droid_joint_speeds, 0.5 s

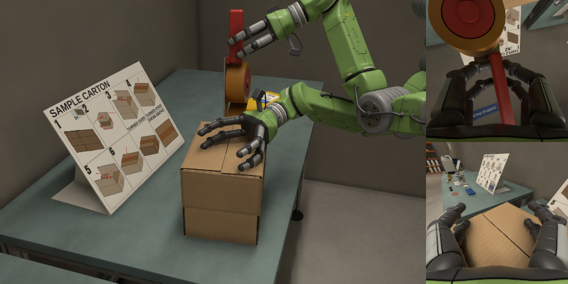R joints -20 -18 42 86 59 -49 59, 566 110 214, 63 75 -18, 76 -64 0, 109, tips 18 -63 147, 18 62 147, -18 61 147, -18 -62 147. L joints -55 26 34 80 -13 -120 -33, 565 -141 369, 86 16 -48, -1 95 30, 16, tips 20 15 145, 18 -17 143, -18 -12 144, -18 20 148. Torso joints 660. Base. Camera 452 888 651, 15 -87 -47, -99 -17 -1

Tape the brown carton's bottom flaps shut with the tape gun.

[0.00, 0.00, 0.00, 0.00, 0.00, 0.00, 0.00, 0.13, 0.000, 0.000, 0.000, 0.000, 0.000, 0.000, 0.000, 0.004, 0.000, 0.000, 0.000, 0.000, 0.08, -0.02, 0.15, 0.12, 0.27, -0.11, 0.15, 1.00, -0.002, 0.000, 0.002, 0.002, -0.001, 0.001, 0.000, 0.000, 0.000, 0.002, -0.004, -0.007, 0.000, 0.000, 0.000, 0.000]
